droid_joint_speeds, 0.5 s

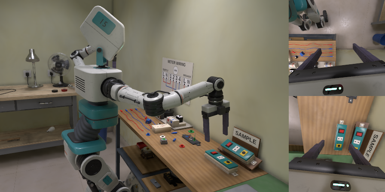R joints 85 91 -70 81 -94 97 -91, 384 -635 161, 14 -6 -99, 98 -15 14, 100. L joints 168 73 -130 113 123 -115 40, 301 375 315, 0 0 -100, 0 100 0, 128. Torso joints 310. Base. Camera -460 -1250 605, 54 80 -26, 83 -55 3

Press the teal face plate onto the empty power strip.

done
